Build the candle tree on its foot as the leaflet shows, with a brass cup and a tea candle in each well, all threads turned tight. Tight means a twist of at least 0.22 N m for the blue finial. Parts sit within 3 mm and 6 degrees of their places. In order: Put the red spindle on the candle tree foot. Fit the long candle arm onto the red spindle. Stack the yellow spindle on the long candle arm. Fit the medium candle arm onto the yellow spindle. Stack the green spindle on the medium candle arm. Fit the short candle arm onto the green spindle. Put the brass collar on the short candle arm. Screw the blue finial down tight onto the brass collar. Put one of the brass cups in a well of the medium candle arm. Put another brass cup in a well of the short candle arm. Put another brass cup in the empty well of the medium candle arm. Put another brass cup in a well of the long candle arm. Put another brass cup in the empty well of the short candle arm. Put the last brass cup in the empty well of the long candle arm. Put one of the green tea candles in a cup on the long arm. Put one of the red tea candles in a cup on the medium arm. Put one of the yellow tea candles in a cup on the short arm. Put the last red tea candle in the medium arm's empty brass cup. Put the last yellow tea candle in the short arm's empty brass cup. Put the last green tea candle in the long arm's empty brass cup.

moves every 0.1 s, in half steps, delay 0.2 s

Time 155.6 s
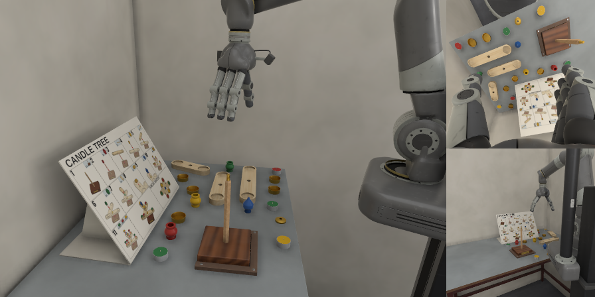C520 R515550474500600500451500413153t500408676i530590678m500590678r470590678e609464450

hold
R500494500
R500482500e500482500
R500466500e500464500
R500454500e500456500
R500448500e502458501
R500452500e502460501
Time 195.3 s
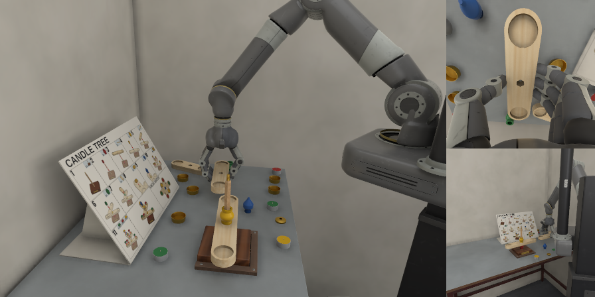C520 R505615504499600500400499504051t500462676i530536678m500536678r470536678e571474495

R506430420499470497500i500494499m500496499
R505434416499470497500
R506436414500470500500
R505440409500470500500m500495499
R505440409499472497500t500510498
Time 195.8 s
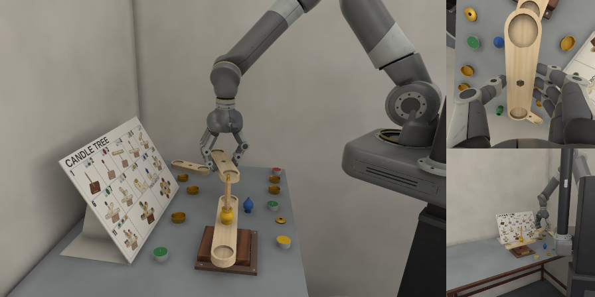C520 R507595481500600500403500475052t500461676i530536678m500536678r470536678e581462484

R504440411499472497500
R504442411498472499500
R503444409498474499500
R503448409501476498500
R502454404501476498500
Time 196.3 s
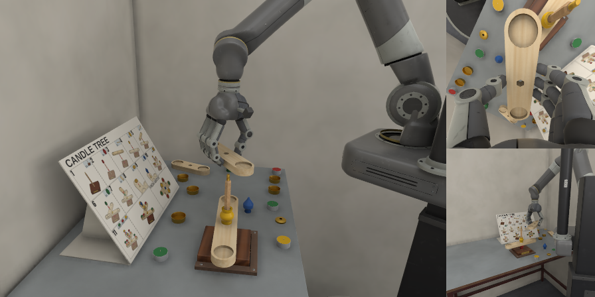C520 R509579456499600500414500449052t500461676i530536678m500536678r470536678e588454473

R501462402498476499500
R501474408498474499500
R502486419500470500500
R499500441500472500500
R499510462498478499500
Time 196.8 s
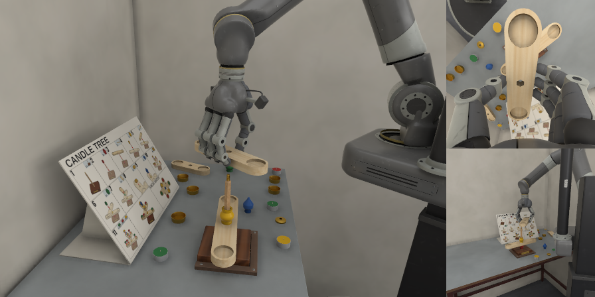C520 R509569430500600500429500430052t500461676i530536678m500536678r470536678e589452465

R500520481498486499500
R500522494
R501514498498498499500
hold
R502500501
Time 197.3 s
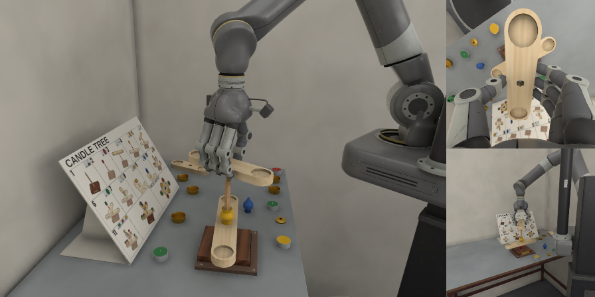C520 R509573423500600500440500420052t500461676i530536678m500536678r470536678e584454464

R502500501
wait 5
R499498502
hold
hold
R500500500502500501500
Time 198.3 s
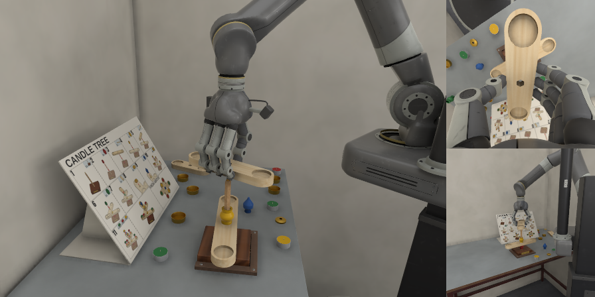C520 R509573423500600500440500420052t500461676i530536678m500536678r470536678e584455464

hold
R500500500
R502512501
R502526501497500501500
R500532500
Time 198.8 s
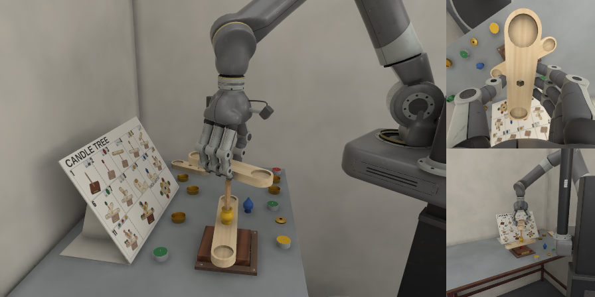C520 R509573423500600500440500420052t500461676i530536678m500536678r470536678e584455464

R500528500
R501528498
R500534500500498500500
R499548502500494500500
R500562500500492500500
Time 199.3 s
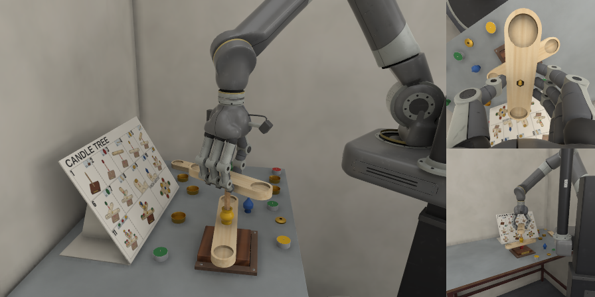C520 R509582423500600499441499420052t500461676i530536678m500536678r470536678e580457465

R500560500500494500500e464526508
R500548500499496502500e472522508
R500532500499496502500
R500520500
R500510500
